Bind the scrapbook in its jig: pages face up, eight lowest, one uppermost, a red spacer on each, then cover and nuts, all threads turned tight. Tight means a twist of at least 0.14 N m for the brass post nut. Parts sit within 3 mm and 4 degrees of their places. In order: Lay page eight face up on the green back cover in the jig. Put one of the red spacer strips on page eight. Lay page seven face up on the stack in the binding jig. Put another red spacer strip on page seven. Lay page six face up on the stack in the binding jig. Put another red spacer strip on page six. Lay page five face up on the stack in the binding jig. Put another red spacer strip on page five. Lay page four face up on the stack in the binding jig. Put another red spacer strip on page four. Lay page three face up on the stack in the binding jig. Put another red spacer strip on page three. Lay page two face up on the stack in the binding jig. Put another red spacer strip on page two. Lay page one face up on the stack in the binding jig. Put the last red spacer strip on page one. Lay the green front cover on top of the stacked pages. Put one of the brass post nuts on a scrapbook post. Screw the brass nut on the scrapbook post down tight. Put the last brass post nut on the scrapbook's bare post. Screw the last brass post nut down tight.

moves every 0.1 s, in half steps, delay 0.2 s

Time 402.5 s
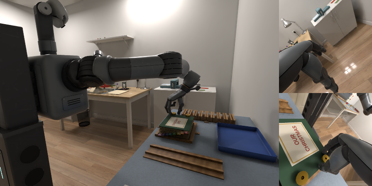C511 R551568451500600499400500499031t517523624i526570625m506570625r487540566e529500385 L442527546501600500449501414096t517513622i529394623m506393625r482393621e351526513

R494502505
R496504505
Rt500503500i500497500m500497500
Rt500505500i500495500m500495500
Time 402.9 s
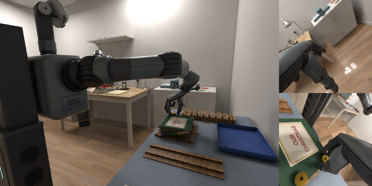C511 R550568451500600499400500499031t517523624i526570625m506570625r487540566e529500385 L442527546501600500449501414096t517513622i529394623m506393625r482393621e351526513

Rt500505500i500495500m500495500
Rt500505500i500495500m500495500
Rt500505500i500495500m500499500
Rt500501500i500495500
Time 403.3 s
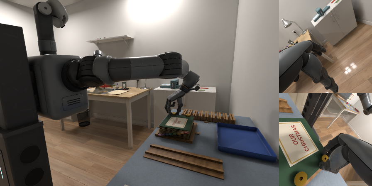C511 R550568451500600499400500499022t517527624i525565625m506566625r487540566e529500385 L442527546501600500449501414096t517513622i529394623m506393625r482393621e351526513

Rt501506498i500497499m500496498
R500502500t502517494i499493497m500491496r500500498
Rt503524492i499490496m500488495r500500497
Rt502522493m500489496
R498502501r500500497
